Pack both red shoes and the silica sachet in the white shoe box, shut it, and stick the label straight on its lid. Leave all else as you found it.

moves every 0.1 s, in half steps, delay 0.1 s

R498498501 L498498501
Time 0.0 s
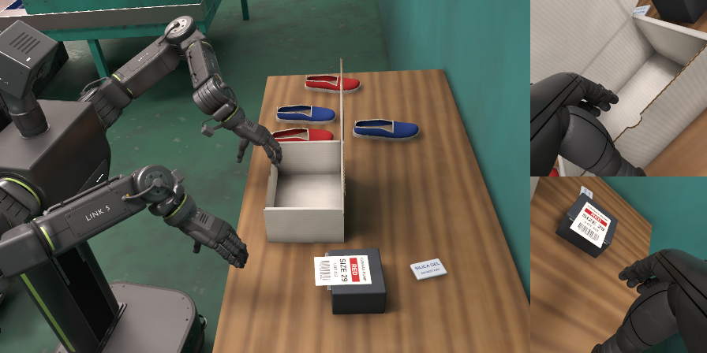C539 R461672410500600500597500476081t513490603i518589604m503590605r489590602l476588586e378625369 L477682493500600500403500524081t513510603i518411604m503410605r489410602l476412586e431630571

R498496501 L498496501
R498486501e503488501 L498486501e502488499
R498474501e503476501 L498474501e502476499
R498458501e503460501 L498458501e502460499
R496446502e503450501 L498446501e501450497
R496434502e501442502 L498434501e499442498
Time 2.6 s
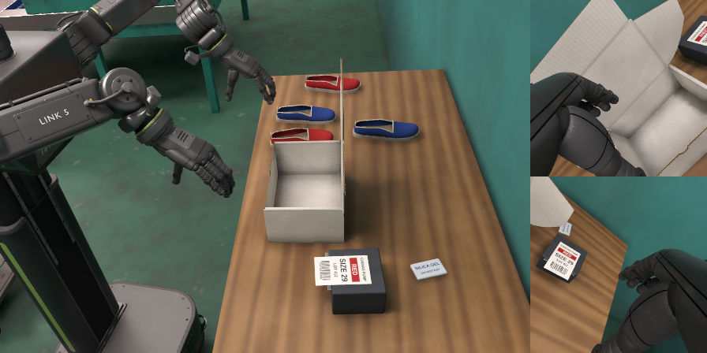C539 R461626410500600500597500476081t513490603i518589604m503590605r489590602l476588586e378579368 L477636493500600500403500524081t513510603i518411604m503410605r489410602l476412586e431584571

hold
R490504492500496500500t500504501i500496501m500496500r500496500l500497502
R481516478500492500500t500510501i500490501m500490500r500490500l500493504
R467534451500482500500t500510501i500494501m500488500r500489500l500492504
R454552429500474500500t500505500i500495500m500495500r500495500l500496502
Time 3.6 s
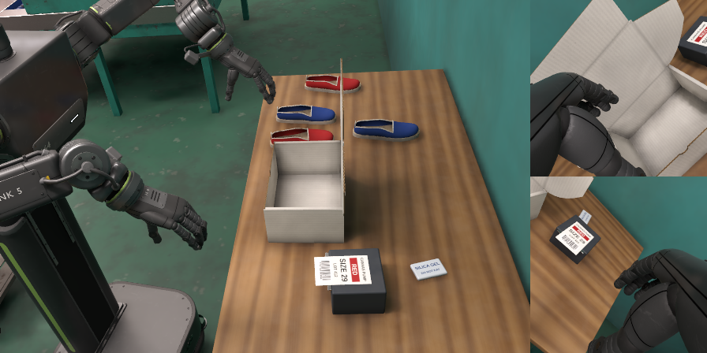C539 R448642390500600500600500501060t513504605i518577606m503578605r490578602l477579590e359594356 L477636492500600500403500524081t513510603i518411604m503410605r489410602l476412586e431584571

R432576401500464500500t500497500i500500499m500499500l500498501
R432576401500464500500m500501500
R432576401499462498500m500502500
R434574400497462499500i500502500l500501500
R434574400497462499500
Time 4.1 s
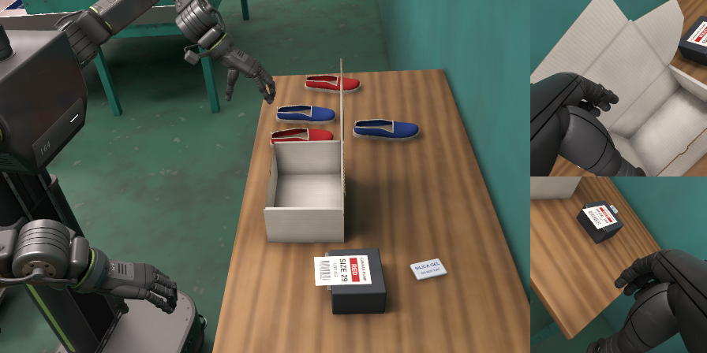C539 R433659367500600501596500530062t513502605i518577605m503577605r490578602l477577591e338609353 L477636493500600500403500524081t513510603i518411604m503410605r489410602l476412586e431584571

R434574400498464501500
R434576400498464501500
R434576400498462501500
R433576403497462499500
R437572406499464498500
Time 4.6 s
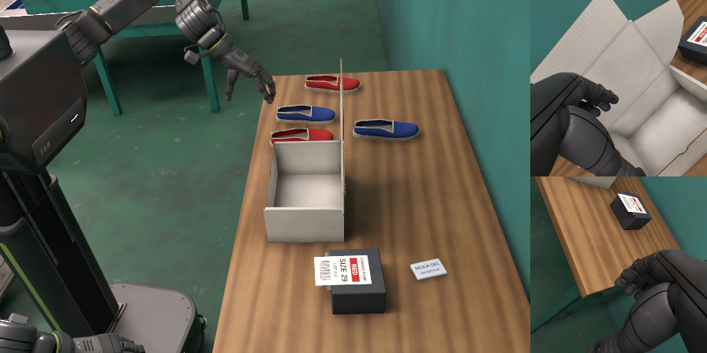C539 R420675346500600501585500553063t513502605i518577605m503577605r490578602l476578591e334613354 L477636492500600500403500524081t513510603i518411604m503410605r489410602l476412586e431584571

R439568411499466498500
R451554428497472499500
R466536450497480499500
R481520473497488499500
hold
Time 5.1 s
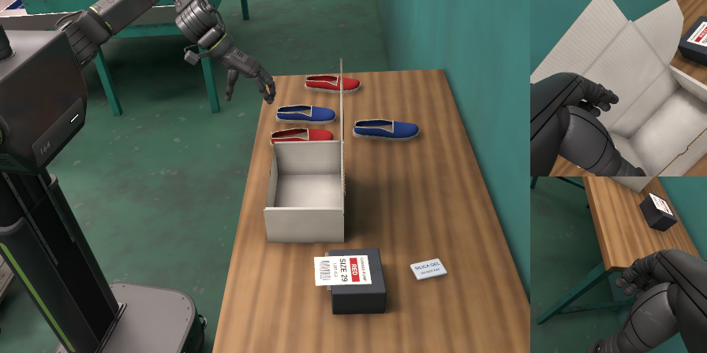C539 R411686332501600501574499568063t513502605i518577605m503577605r490578602l476578591e340613353 L477636492500600500403500524081t513510603i518411604m503410605r489410602l476412586e431584571

hold
hold
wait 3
R497496503
hold
hold
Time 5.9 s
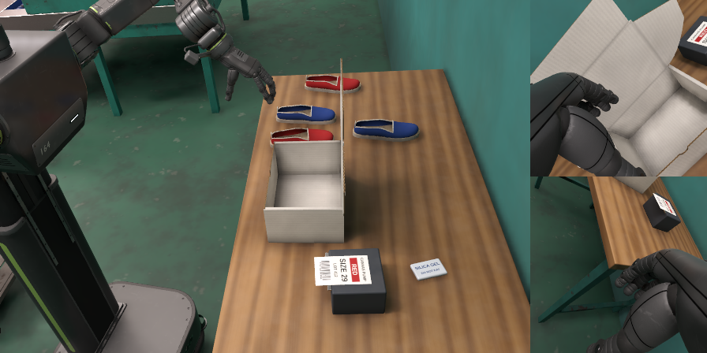C539 R411686332501600500573500568063t513502605i518577605m503577605r490578602l476578591e340613353 L477636492500600500403500524081t513510603i518411604m503410605r489410602l476412586e431584571

R497496503
hold
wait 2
B502498505
B505495513
B508492523
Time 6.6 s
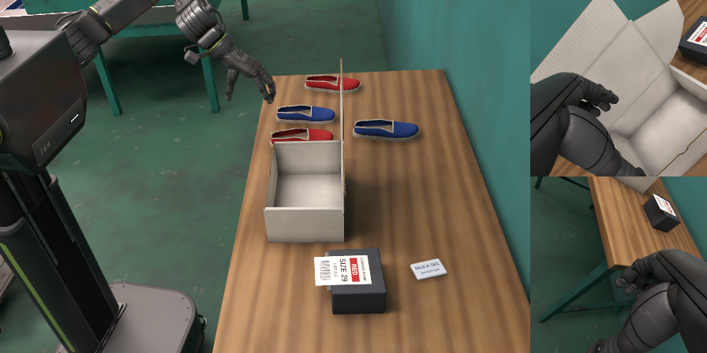C539 R411686332501600500573499569063t513502605i518577605m503577605r490578602l476578591e341613353 L477635493500600500403500524081t513510603i518411604m503410605r489410602l476412586e431584571

B511489532
B515486542
B519483550
B521481557
B523479564
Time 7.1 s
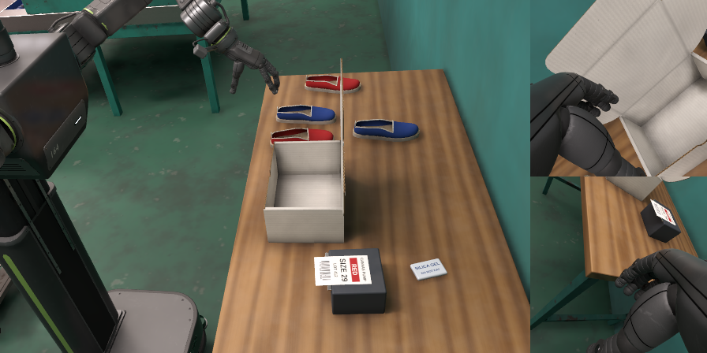C539 R440686336501600500562499579063t513502605i518577605m503577605r490578602l476578591e371613345 L481635505500600500400500509081t513510603i518411604m503410605r489410602l476412586e422584575

B526477570
B528475575
L499500503 B529474578
B530474581
B531473582
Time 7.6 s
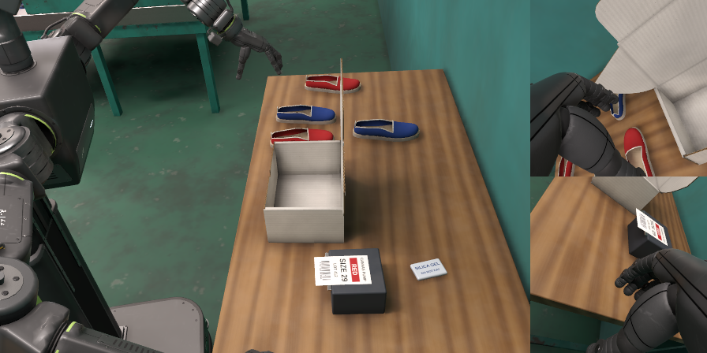C539 R488686352500600500538499592063t513502605i518577605m503577605r490578602l476578591e421613343 L483636526500600500402500482081t513510603i518411604m503410605r489410602l476412586e406584579

B531473583
B531473582
B530474580
B529475577
B527477573
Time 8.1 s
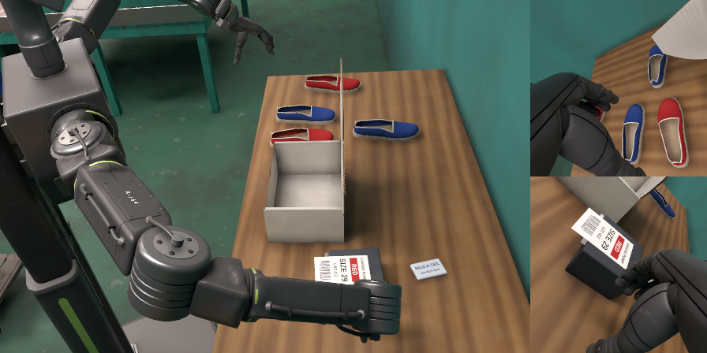C539 R535686386500600500509500600063t513502605i518577605m503577605r490578602l476578591e473613357 L478636550500600500412500453081t513510603i518411604m503410605r489410602l476412586e389584577

B525478567
B522480561
B519482554
B517484546
B514487537
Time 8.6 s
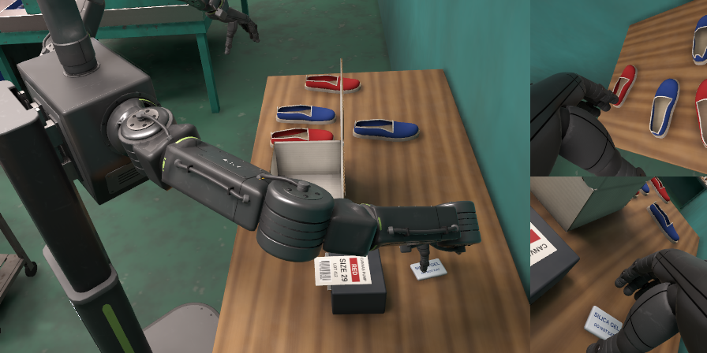C539 R560686417500600500488500599063t513502605i518577605m503577605r490578602l476578591e501613373 L470636566500600500423500436081t513510603i518411604m503410605r489410602l476412586e378584574

B510490528
B506494519
B503497510
hold
hold
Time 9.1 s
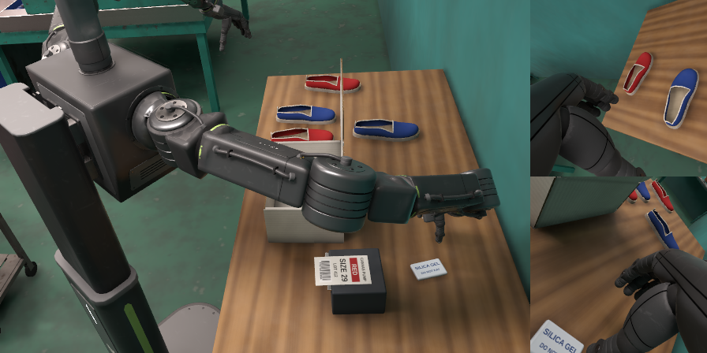C539 R569686433500600500478500598063t513502605i518577605m503577605r490578602l476578591e515613383 L465636572500600500430500429081t513510603i518411604m503410605r489410602l476412586e373584572

hold
hold
hold
hold
hold
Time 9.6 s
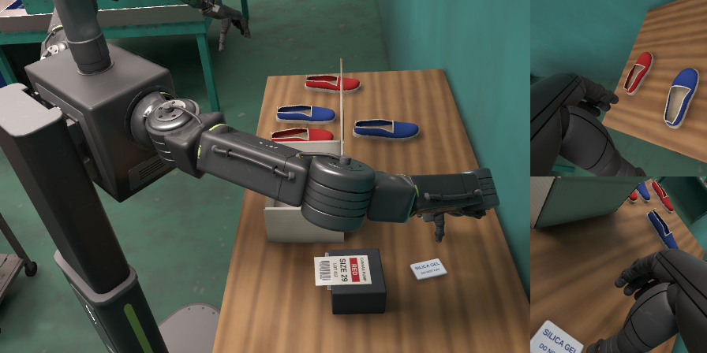C539 R569686433500600500478500598063t513502605i518577605m503577605r490578602l476578591e515613383 L465636572500600500430500429081t513510603i518411604m503410605r489410602l476412586e374584572

R497506497
R497520495
R498544490
R498564486500502500500e513520523
R499580483e513532527
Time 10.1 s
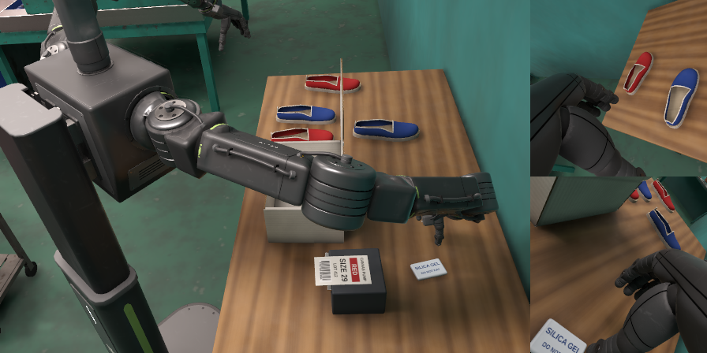C539 R569691432500600501478499598063t513502605i518577605m503577605r490578602l476578591e516614385 L465636572500600500430500429081t513510603i518411604m503410605r489410602l476412586e374584572

R498586481e513544529
R498588481499502498500e515548533
R497586484e511552533
R495580489e508554532
R495570494500502500500e505554531
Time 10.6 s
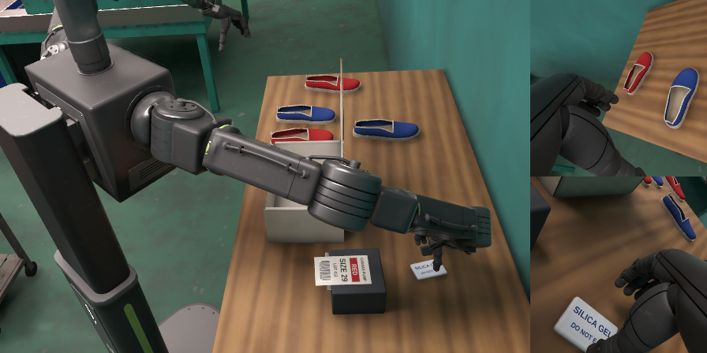C539 R570708428500600501479500598063t513502605i518577605m503577605r490578602l476578591e519624391 L465636572500600500430500429081t513510603i518411604m503410605r489410602l476412586e374584572

R497548497
hold
hold
hold
hold
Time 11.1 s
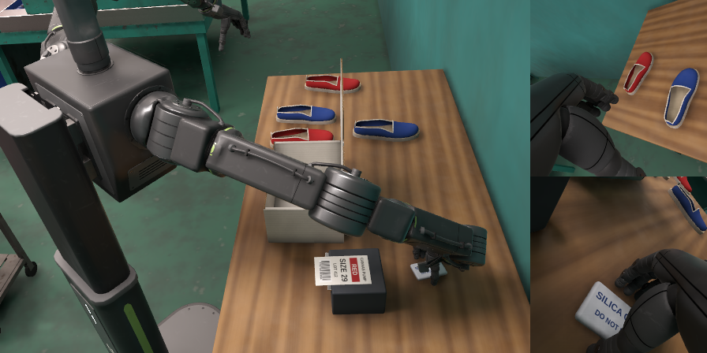C539 R569716428500600501480499598063t512501605i518577605m503577605r490578602l476578591e519628393 L465636572500600500430500429081t513510603i518411604m503410605r489410602l476412586e374584572

Rt500500499
Rt500503499i500495500m500495500r500495500l500495501
R499500498500504500500t500504500
R499498498t500507500i500495500r500495500l500496501
Ri500495500m500495500r500495500l500494500
R497492499t500506500i500495500m500495500r500495500
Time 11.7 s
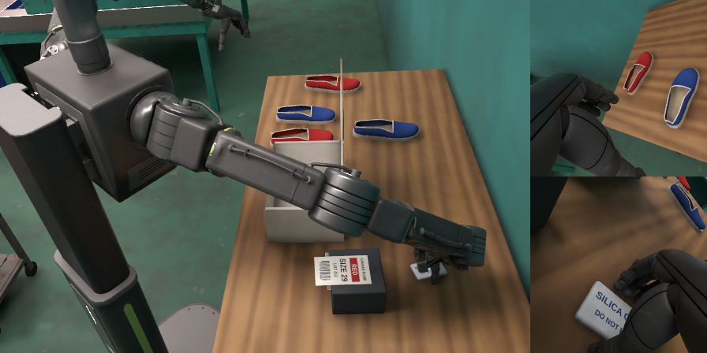C539 R570716428500600501482499598055t512505604i518572605m503572605r490572602l477572592e519628393 L465636572500600500430500429081t513510603i518411604m503410605r489410602l476412586e374584572

R497484499t500506500i500495500m500495500r500495500l500496500
R497466499t500506500i500495500m500495500r500495500l500495500e490484478
R497444499t500505500i500495500m500496500r500495500l500495500e488476468
R497422499t500505500i500495500m500495500r500495500l500495500
R497404499t500504500i500495500m500496500r500495500l500495500
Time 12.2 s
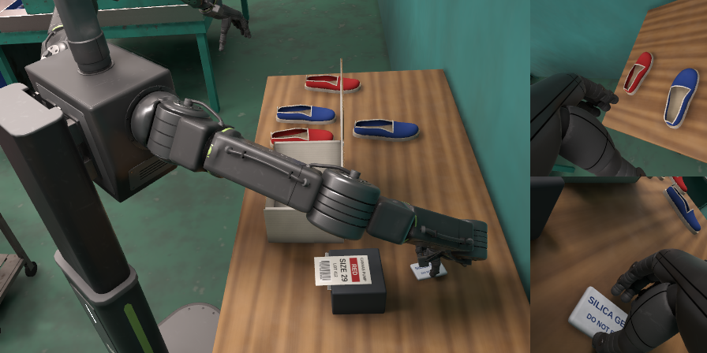C539 R570709428500600500482500598039t512513604i518564605m504565605r490564602l477563592e517624388 L465636572500600500430500429081t513510603i518411604m503410605r489410602l476412586e374584572

R498394501t500504500i500495500m500496500r500495500l500495500
R497392499t500504500i500495500m500496500r500495500l500495500
R496404500t500504500i500495500m500496500r500495500l500495500
R496426500t500504500i500495500m500496500r500495500l500495500
R497452499t500504500i500495500m500496500r500495500l500495500
